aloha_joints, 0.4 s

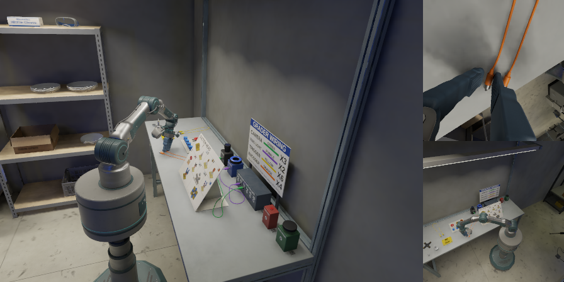R joints -72 67 59 7 72 -83, 204 617 18, -20 -26 -94, -44 -83 33, 20. Torso joints 281. Base. Camera 467 -1185 957, 4 90 -43, 100 -3 3
[-1.255, 1.174, 1.037, 0.114, 1.249, -1.442, 0.23, 0.281, 0.000, 0.000, 0.000]

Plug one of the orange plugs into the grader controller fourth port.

[-1.255, 1.185, 1.040, 0.114, 1.234, -1.443, 0.18, 0.281, 0.000, 0.000, 0.000]
